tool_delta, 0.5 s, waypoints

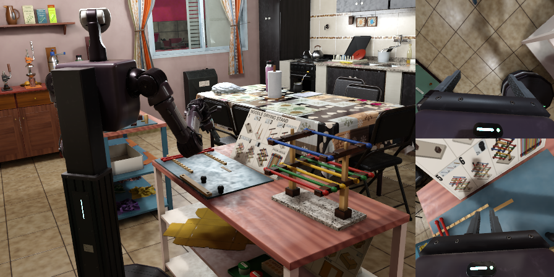R 20 559 1961, 43 88 20, 8 18 -98, 21. L -765 659 2096, -4 99 15, 93 9 -35, 110. Base. Camera 725, -1 27 96, 100 5 0

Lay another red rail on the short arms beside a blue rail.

R349379520502494463500 L500499501
